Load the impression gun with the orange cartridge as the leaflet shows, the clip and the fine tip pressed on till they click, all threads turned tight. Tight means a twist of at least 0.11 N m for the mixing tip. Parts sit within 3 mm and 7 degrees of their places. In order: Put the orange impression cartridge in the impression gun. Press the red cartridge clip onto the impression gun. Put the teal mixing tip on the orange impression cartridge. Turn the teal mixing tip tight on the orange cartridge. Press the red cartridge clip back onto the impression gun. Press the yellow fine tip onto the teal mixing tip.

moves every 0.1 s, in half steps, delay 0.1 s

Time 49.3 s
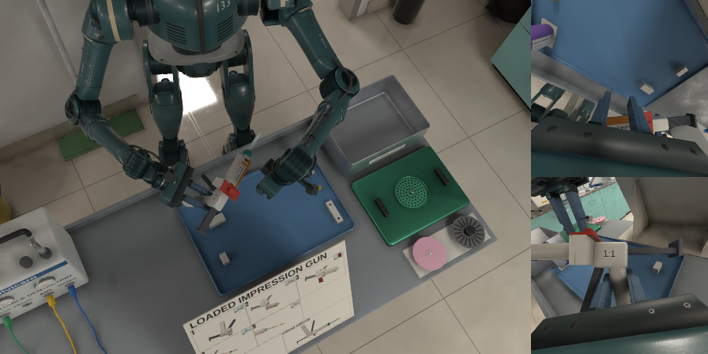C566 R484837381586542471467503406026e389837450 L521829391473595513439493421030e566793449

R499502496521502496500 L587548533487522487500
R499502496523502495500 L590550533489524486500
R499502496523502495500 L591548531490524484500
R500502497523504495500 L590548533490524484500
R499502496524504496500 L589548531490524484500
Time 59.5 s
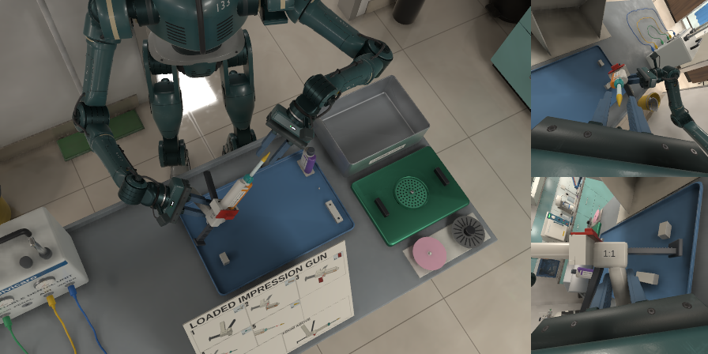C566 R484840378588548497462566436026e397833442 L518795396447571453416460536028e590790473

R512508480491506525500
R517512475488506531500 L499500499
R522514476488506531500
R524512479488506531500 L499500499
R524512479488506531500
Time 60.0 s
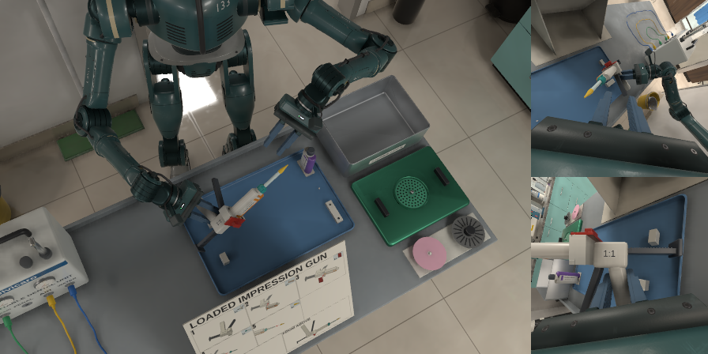C566 R487843374575566489446550433026e400827435 L522790399447571453416461536028e592788475

R524514479488506534500
R526514481490504532500 L499500499
R527512482490504532500
R526514483490504532500
R526514483491504534500
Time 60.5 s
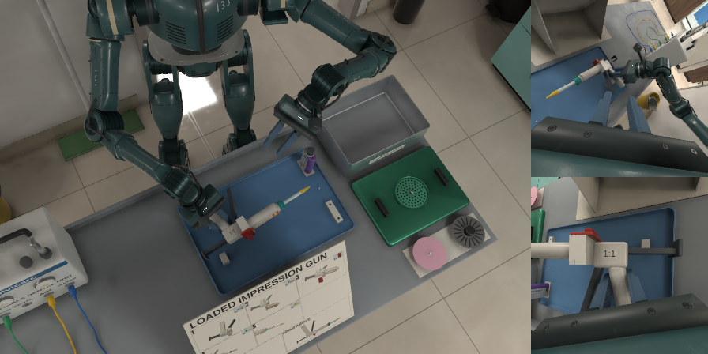C566 R494847368550584479431524432025e412819428 L521790399447571453416461536028e592788475

R523516483492504532500 L499500501
R517524489494502525500
R509536494495502515500
R503538497
R501534499499500501500
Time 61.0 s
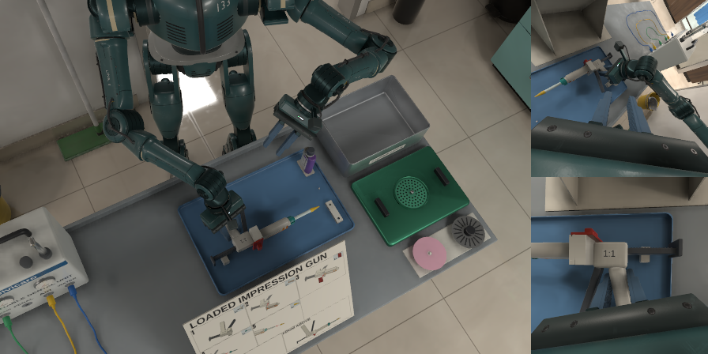C566 R499854365526592472426500433025e425813425 L521790399447571453416461536028e592788475

R501524501 L500500500
R501514501
R500504500
hold
R500504500
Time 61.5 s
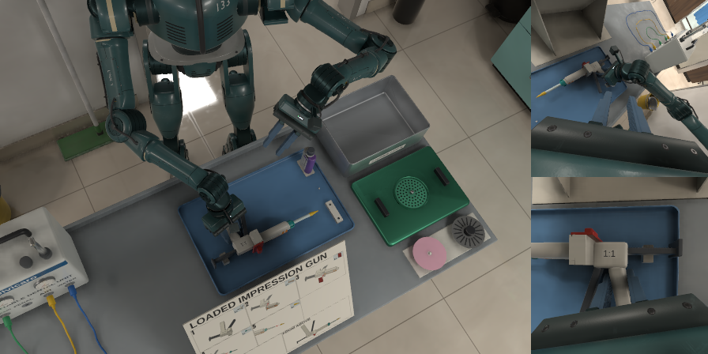C566 R499860365525592471426499433026e426814426 L521790399447571453416461536028e592788475

hold
R500506500500500500510
R500506500500500500507
hold
hold
R499494501
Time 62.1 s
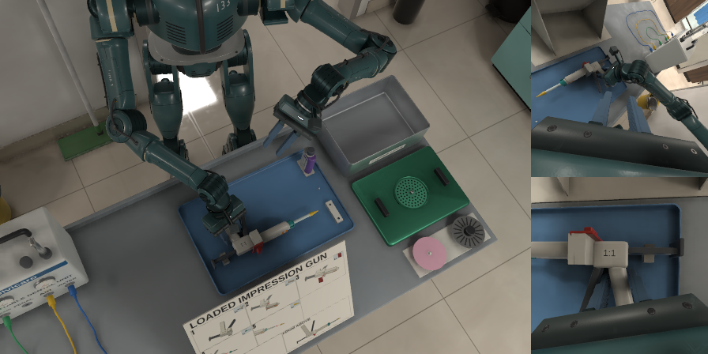C566 R499860365525592472426500433032e426814426 L521790399447571453416461536028e592789475

R491472508
R486448517e479500495
R483436520
R481436521
R483436520
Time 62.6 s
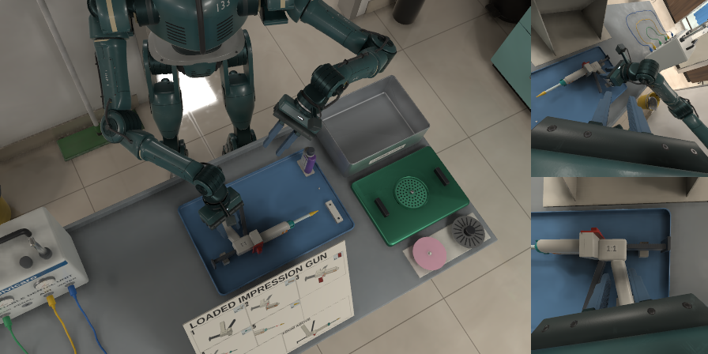C566 R497851368525592471426499433032e422814425 L521790399447571453416461536028e592789475

R484442518
R490464513
R496486504
hold
hold
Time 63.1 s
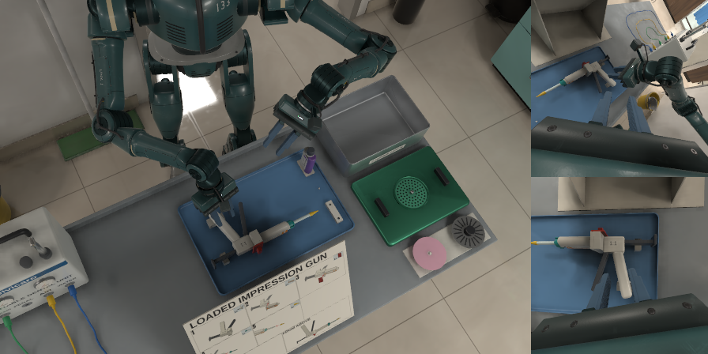C566 R493839371525592471426499433032e418811423 L521790399447571453416461536028e592789475

hold
hold
hold
hold
hold
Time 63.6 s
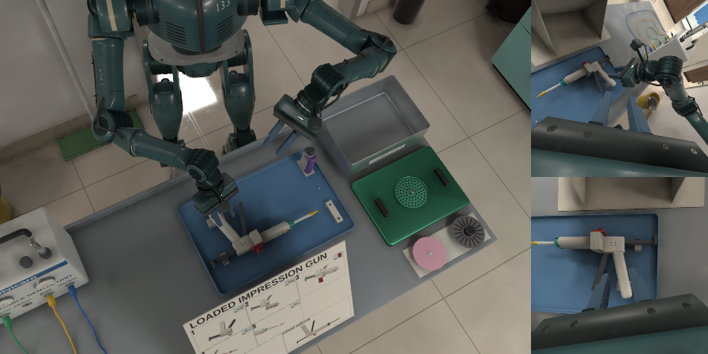C566 R494839371525592471426499433032e418811423 L521790399447571453416461536028e592789475

hold
hold
hold
hold
hold
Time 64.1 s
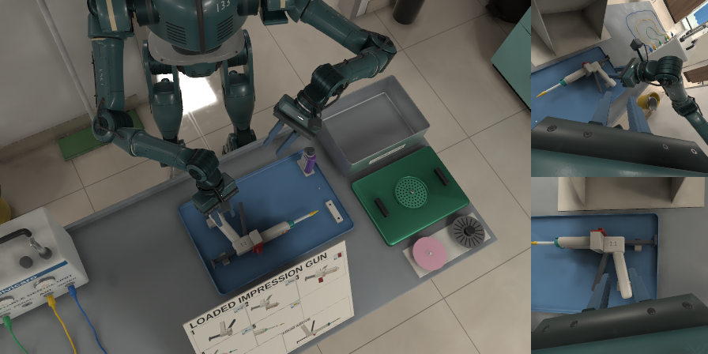C566 R494839371525592471426499433032e418811423 L521790399447571453416461536028e592789475

done
